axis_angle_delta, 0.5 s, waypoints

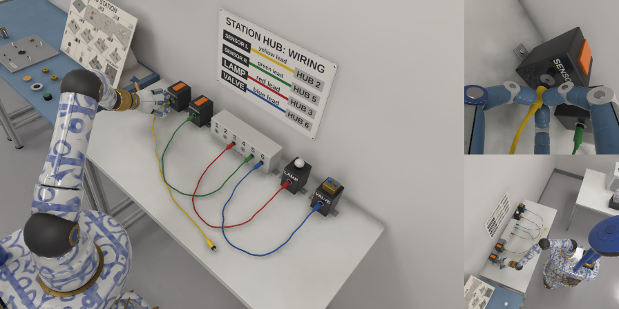R 658 337 49, 86 -7 -50, 18 -88 43, 9, tips 0 -15 132, 9 4 133, -11 7 133. Base. Camera -17 -563 970, 53 43 -73, 68 -73 6

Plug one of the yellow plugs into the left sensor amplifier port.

position: 1.2 0.0 0.1; rotation: -0.29 -0.95 -0.10 0.8; gripper: 0.0; thumb: -0.1 1.6 -1.3; index: -0.5 -0.3 -0.3; middle: 1.8 -1.8 -2.1
base: 0.0 0.0 0.0
